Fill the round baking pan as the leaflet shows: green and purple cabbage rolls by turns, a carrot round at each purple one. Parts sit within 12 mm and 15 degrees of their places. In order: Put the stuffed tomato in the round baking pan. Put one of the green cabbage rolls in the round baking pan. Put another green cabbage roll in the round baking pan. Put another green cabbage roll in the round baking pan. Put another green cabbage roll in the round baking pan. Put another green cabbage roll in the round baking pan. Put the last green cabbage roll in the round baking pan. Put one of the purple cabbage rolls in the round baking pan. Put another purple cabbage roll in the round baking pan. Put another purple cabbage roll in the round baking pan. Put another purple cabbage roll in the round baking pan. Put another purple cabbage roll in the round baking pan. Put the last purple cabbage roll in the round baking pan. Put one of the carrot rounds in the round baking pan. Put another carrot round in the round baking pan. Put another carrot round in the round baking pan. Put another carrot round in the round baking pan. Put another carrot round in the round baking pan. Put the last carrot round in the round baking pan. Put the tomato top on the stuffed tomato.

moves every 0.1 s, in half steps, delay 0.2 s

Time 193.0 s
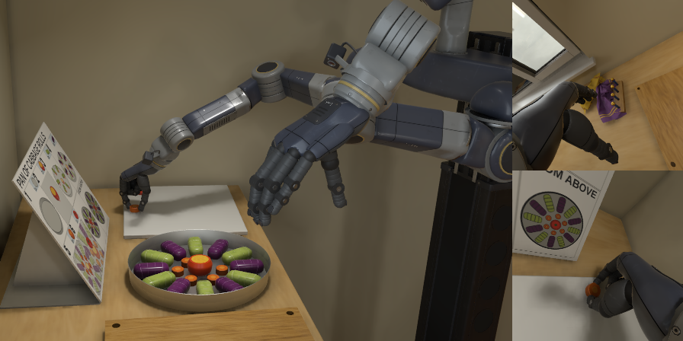C518 R425660635500600500406500533010t515529624i516564626m506544569r490540561l479540555e512578668 L515572430500600500591500542096t515512623i521394624m504394625r487393622l472396602e540559503

R517438482m500500497r500501497l500500498e507460504
R527446469
R541464455m500500497l500501498
R550482439
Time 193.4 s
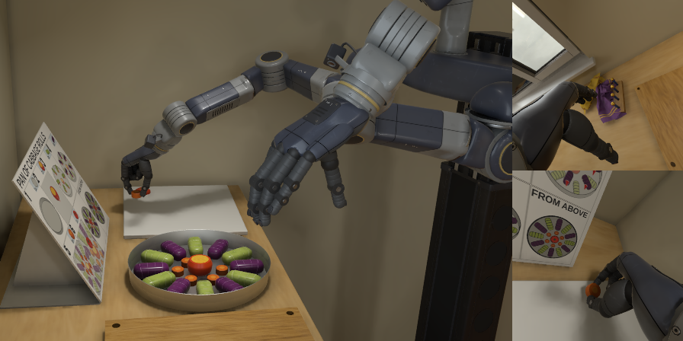C518 R428647631500600500406500533010t515529624i515564626m506544566r490541558l479540553e514571669 L515573430500600500591500542096t515512623i521394624m504394625r487393622l472396602e540560503

R562494424m500501498r499501499e489488488
R573498411e480490478
R578498406e475492473
R581498403r500502499l500501499e468500464
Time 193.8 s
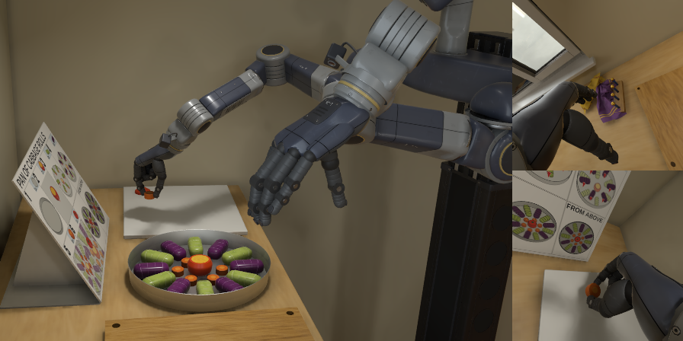C518 R442645615500600500406500533011t515529624i515564626m506545563r490541557l478541551e512568667 L515572430500600500591500542096t515512623i521394624m504394625r487393622l472396602e540560503

R581500403e461506453
R580500402e457508445
R580500402e455512434
R578500406e455514426
